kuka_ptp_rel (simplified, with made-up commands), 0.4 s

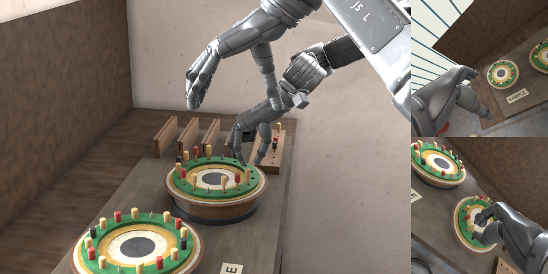R joints 58 24 -77 117 24 -93 75, 414 -8 148, 3 1 -100, 99 12 3, 17, tips 15 30 125, 24 61 126, 6 64 126, -10 41 62, -22 40 56. L joints 71 70 -38 121 75 -95 40, 414 320 394, 0 0 -100, -100 5 0, 96, tips 15 12 123, 21 -106 124, 4 -106 125, -13 -107 122, -28 -104 102. Torso joints 332. Base. Camera 347 998 620, 15 -91 -39, -99 -16 0

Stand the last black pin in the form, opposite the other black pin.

R: PTP_REL {A1 -2.85, A2 17.09, A3 2.08, A4 10.17, A5 1.81, A6 6.56, A7 -2.44}
R: GRIP(27.6)
R: SET_index({index_x 0.0, index_y -0.4, index_z -1.0})
R: SET_ring({ring_x 0.1, ring_y -0.5, ring_z 2.4})
R: SET_little({little_x -0.1, little_y 0.0, little_z 1.0})
L: PTP_REL {A1 -0.08, A2 0.09, A3 0.01, A4 -0.01, A5 0.02, A6 0.11, A7 -0.05}
